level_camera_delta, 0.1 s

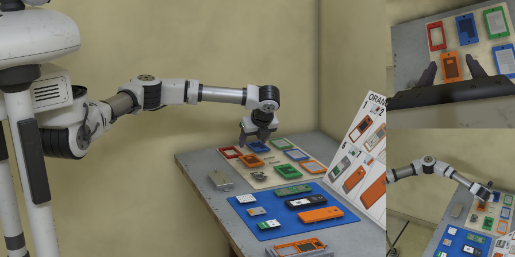R 153 626 1700, -18 80 58, 96 0 29, 68. Base. Camera 703, -2 32 95, 100 7 0

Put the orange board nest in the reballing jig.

R499509498500500500500 B500500500
